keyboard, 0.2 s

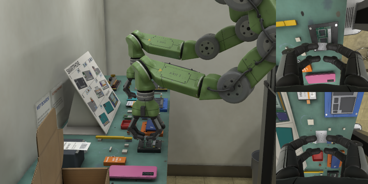R -10 478 1602, 1 100 -1, 100 -1 -9, 21, tips 18 -19 131, 18 18 131, -18 12 128, -18 -12 128. L 18 522 1234, 0 100 -1, 97 0 -24, 17, tips 18 17 131, 18 -16 130, -18 -11 128, -18 11 128. Base. Camera 564, -1 27 96, 100 2 0

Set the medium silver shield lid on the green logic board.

R> x15 L> d6 f11 w18 q6 x15
